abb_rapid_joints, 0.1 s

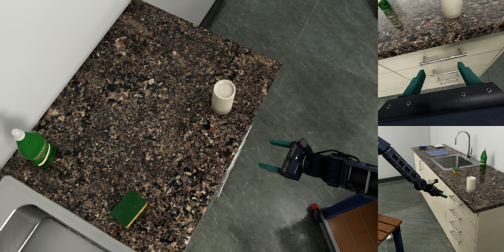R joints -105 48 -43 117 7 -23 -147, 469 641 121, 58 59 -56, 71 -70 0, 80. Camera 197 982 1234, 36 -10 -93, -28 -96 0
MoveAbsJ [-105.5,47.8,-43.2,116.7,7.3,-23.0,-146.6], vmax, fine, tool0;
g_MoveTo 79.6;

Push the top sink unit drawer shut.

Stop;
